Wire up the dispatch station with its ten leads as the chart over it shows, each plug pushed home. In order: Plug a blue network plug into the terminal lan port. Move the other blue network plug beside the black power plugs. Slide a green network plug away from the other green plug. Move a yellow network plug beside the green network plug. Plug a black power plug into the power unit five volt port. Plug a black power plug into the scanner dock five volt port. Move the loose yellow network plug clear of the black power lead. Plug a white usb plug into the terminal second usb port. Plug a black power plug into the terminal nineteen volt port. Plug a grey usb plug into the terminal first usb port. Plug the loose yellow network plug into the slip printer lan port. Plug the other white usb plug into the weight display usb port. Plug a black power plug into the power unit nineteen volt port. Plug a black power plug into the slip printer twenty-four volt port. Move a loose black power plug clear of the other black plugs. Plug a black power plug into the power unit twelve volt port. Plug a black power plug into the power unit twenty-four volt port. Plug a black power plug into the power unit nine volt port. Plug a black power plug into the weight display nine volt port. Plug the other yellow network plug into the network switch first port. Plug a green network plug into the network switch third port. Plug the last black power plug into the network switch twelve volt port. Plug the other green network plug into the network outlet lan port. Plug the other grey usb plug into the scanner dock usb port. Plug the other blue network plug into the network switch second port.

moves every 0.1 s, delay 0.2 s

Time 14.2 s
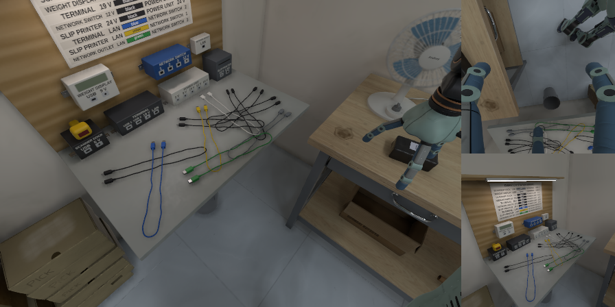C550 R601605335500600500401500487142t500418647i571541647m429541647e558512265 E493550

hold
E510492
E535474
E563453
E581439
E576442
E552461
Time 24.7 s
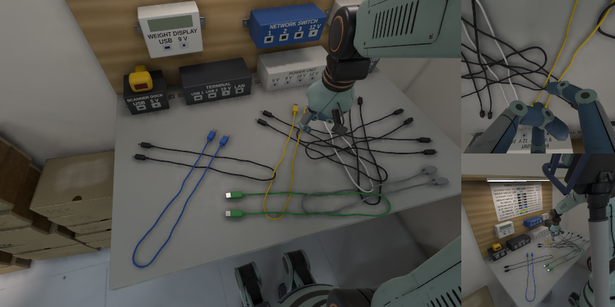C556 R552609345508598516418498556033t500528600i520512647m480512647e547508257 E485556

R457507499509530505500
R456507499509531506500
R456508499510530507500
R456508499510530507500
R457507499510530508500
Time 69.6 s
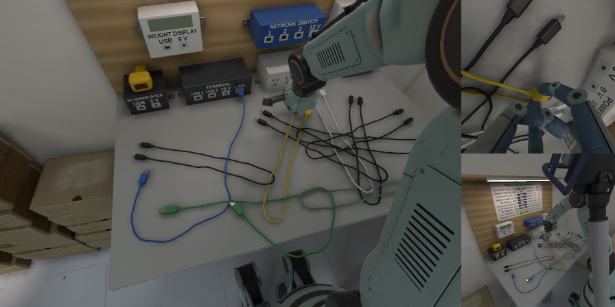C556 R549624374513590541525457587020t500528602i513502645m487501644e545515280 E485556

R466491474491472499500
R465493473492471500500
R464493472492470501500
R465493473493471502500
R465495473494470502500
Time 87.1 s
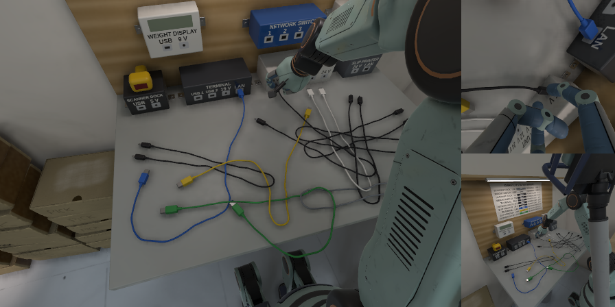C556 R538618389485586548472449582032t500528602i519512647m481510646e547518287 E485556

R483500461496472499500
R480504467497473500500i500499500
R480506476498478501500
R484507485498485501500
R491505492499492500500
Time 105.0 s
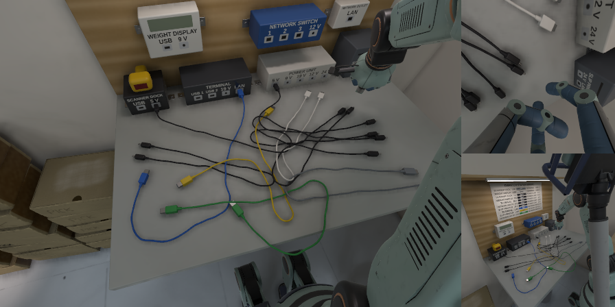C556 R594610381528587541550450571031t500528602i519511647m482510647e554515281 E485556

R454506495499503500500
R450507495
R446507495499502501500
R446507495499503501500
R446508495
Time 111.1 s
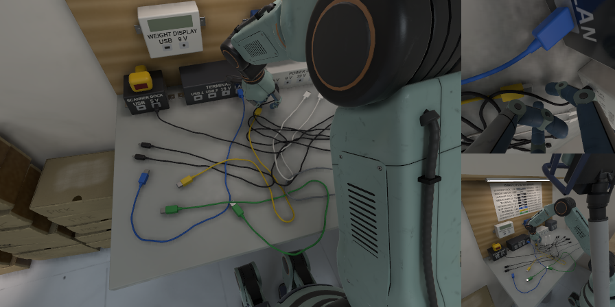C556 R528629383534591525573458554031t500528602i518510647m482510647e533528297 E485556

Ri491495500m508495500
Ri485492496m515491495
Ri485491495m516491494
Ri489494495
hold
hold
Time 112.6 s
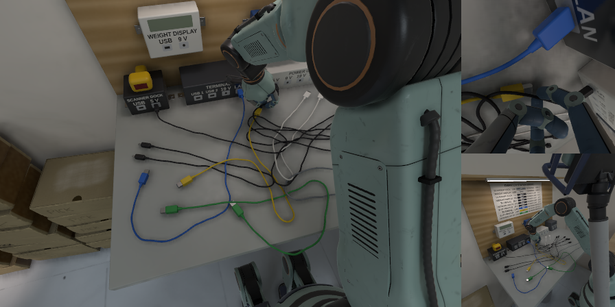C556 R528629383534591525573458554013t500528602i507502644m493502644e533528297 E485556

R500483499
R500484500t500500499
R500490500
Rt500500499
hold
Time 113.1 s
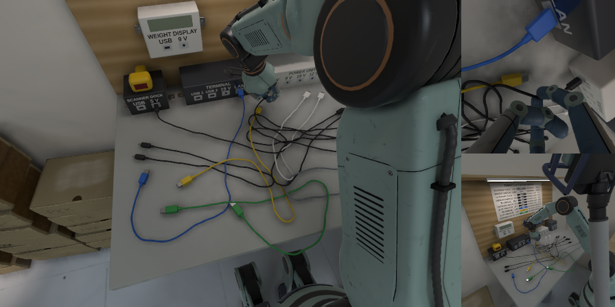C556 R527621383534591525573458554013t500528602i507502644m493502644e534526295 E485556

Rt500500501
hold
R504500498
R513500493
R520502490
R523506489
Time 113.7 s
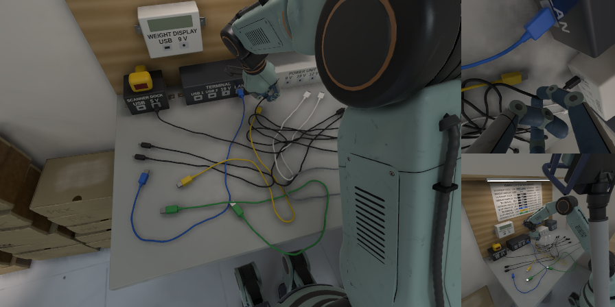C556 R528621383534591525573458554013t500528603i507502644m493502644e534525294 E485556

R519511491t500500499
R512516493
R506515496
R502508498
hold
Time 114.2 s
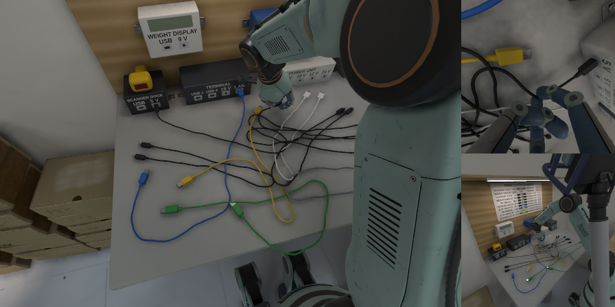C556 R538626378534591525573458554013t500528602i507502644m493502644e537523291 E485556

Rt500500501
hold
Ri512509502m488509502
hold
Ri512509502m487509502
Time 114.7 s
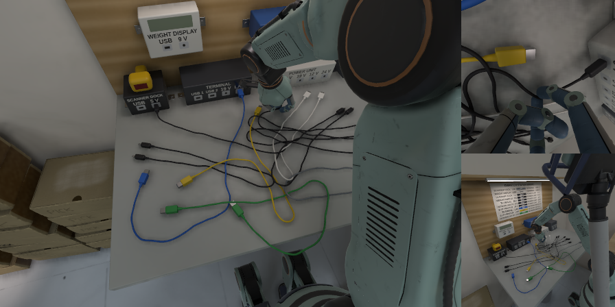C556 R538628378534591525573458554013t500528603i508502644m493502644e537523292 E485556

R499500500t500500499i507505501
hold
Rt500500499
Rm499500500
hold
Rt500500501
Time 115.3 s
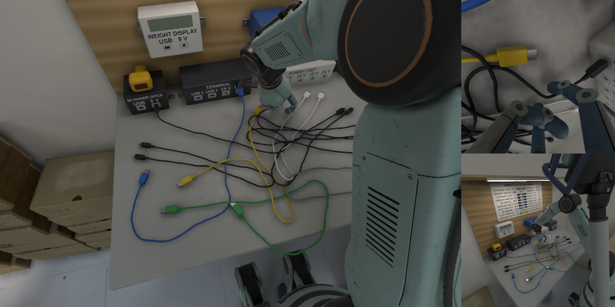C556 R538628378534591525573458554035t500528602i521512646m479512646e537523292 E485556

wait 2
R494498508
R487493515
R483483511500497500500
R483475501500493500500
R482479492501485500500
R480490487501477500500
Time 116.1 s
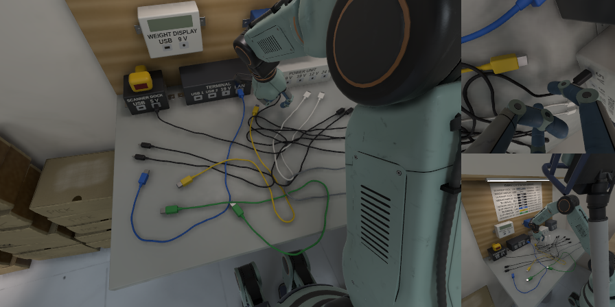C556 R534624381533591525572458556036t500528602i521512647m479512646e536524293 E485556

R480498485501475500500
R481499486501477500500
R486499488501482499500
R490499492501487499500
hold
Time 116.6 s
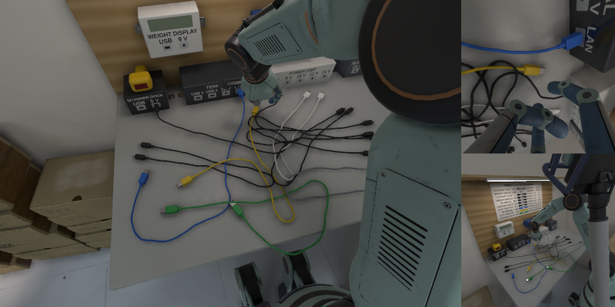C556 R523618376522590538546456577036t500528602i521512647m479512646e537517283 E485556

R499500499500498500500
hold
R500500500
R500501501
R500507507501497500500
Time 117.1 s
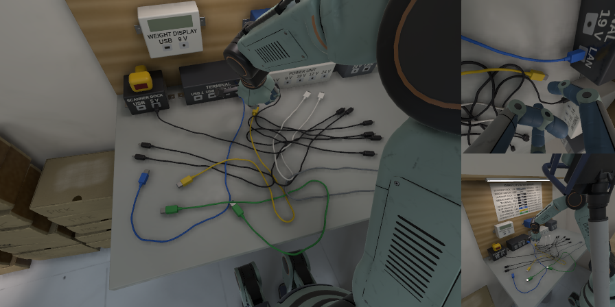C556 R520618374518589541536455582036t500528603i521512647m479512646e538516280 E485556

R501513513502495500500
R502518515502494499500
R501520514502494499500
R500519509
R500516503
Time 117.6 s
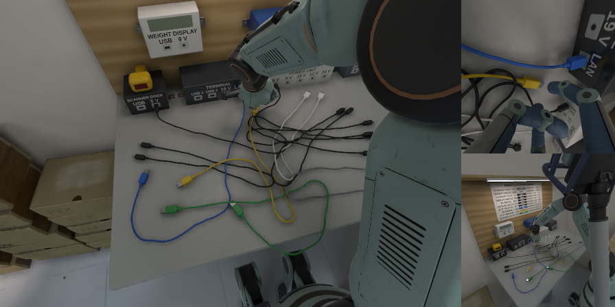C556 R520624379516588544529453583036t500528602i521512647m479512646e537518284 E485556

R499510496
R498503491
R497499490
R497499490
R496500491
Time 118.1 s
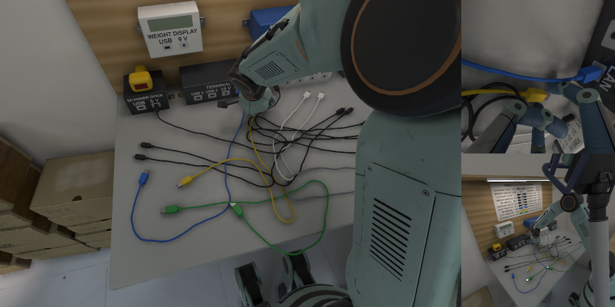C556 R520630378515588545528452583036t500528602i521512647m479512647e536520287 E485556

R496501491
hold
hold
hold
Ri487492499m511493500
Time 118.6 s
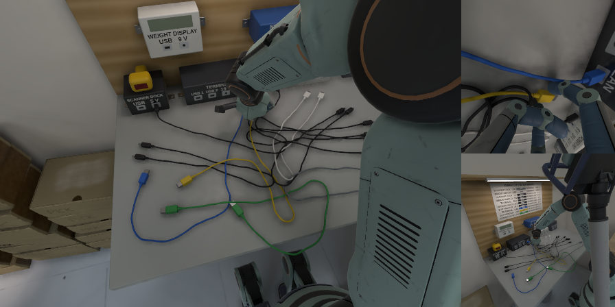C556 R518630374515588545528452583036t500528602i521512647m479513647e536519285 E485556

Ri484491496m516491496
Ri484490494m516490494
Ri482490490m519490490
Ri480491488m520491488
Ri480494489m520493489
Rm519496490
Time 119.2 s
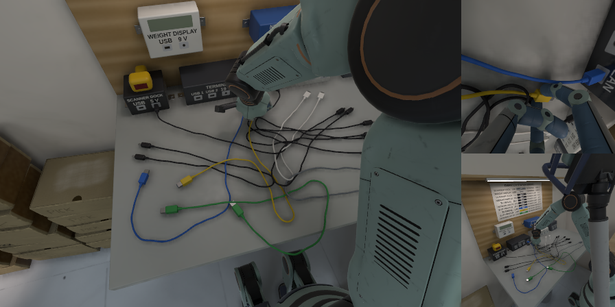C556 R518630374515588545528452583022t500528603i513504645m486505646e536519285 E485556

Ri481497490
hold
hold
R501494501
R501487502
R501485502
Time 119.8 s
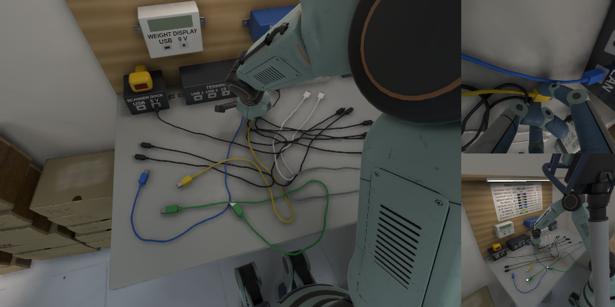C556 R518630374515588545528452583021t500528602i513502645m486503645e536519285 E485556

R500487502
R500492501
hold
hold
hold
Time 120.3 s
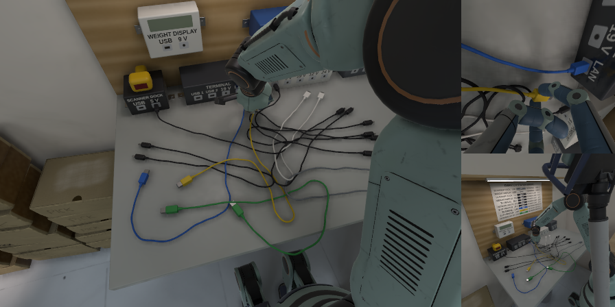C556 R518623375515588545528452583021t500528602i513502645m486503645e537517282 E485556

hold
R502497502500504500500
R505495504500510499500
R507493506501515498500
R509491507502518498500
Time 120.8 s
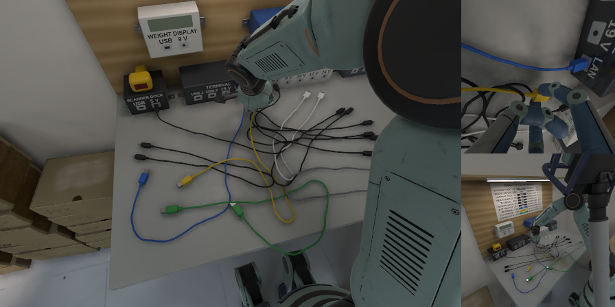C556 R519622376517588545531452582021t500528602i513502645m486503645e537517282 E485556

R511491507502519498500
R513493506502519499500
R518496505501519499500
R523498505500519500500
R527499505500519500500
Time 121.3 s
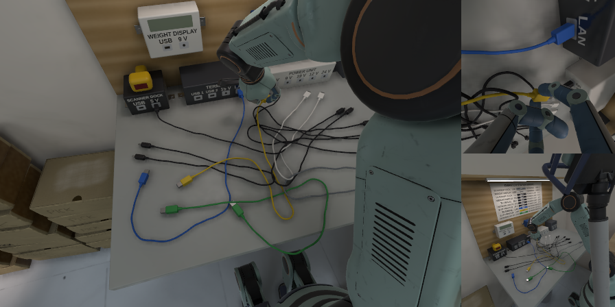C556 R526618379533586538555449566021t500528602i513502645m486503645e535520286 E485556

R530501505500519499500
R533502505500515499500
R535503505500511499500
R536505505500509499500
R535505505500508500500
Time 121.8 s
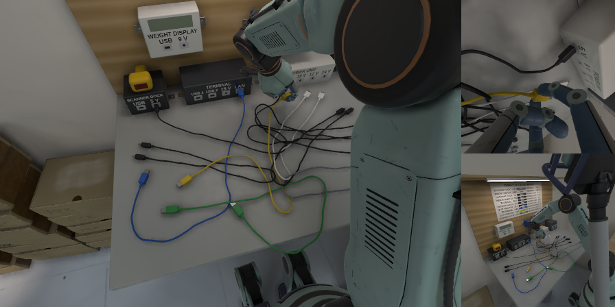C556 R542619382544586526573449545021t500528602i513501645m486503645e537523292 E485556

R529504504500506500500
R522503503500504499500
R512502502
hold
hold
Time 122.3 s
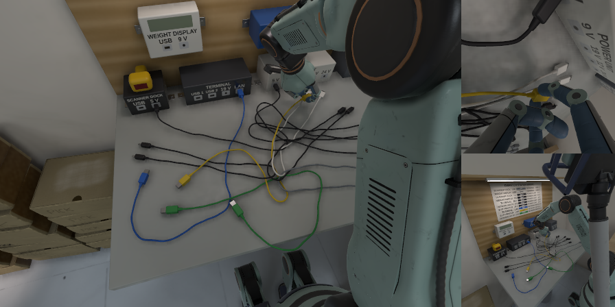C556 R558621384547586520578449536021t500528602i512501645m486503645e541525296 E485556

hold
R494501500501496500500
R487502501501491501500
R481502501500487501500
R479504501500485501500
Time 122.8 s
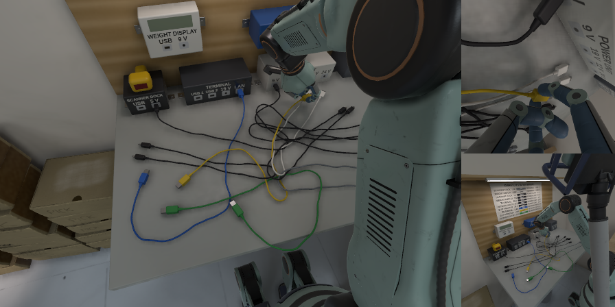C556 R556621384546586523576448539021t500528602i512501645m486503645e541525295 E485556

R484509501501488501500
R490514501501493500500
R495516500500497500500
R499515500
R501509500
